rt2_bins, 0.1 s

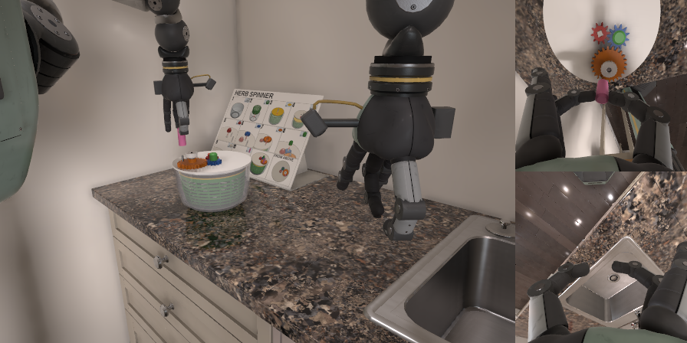R 563 41 200, -2 1 -100, -4 100 1, 30, tips 0 -25 129, 23 103 129, 0 22 131, -23 102 130. L 216 552 203, -1 6 -100, 38 -92 -6, 14, tips 0 18 129, 23 -84 143, 0 -14 130, -23 -78 144. Base. Camera 436 -333 386, -3 95 -31, 100 3 -2

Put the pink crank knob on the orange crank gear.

0 128 128 128 128 128 128 193 128 128 128 128 128 128 128 128 128 128 128 128 128 128 126 127 128 128 255 128 128 128 128 128 128 128 128 128 128 128 128 128 128 128
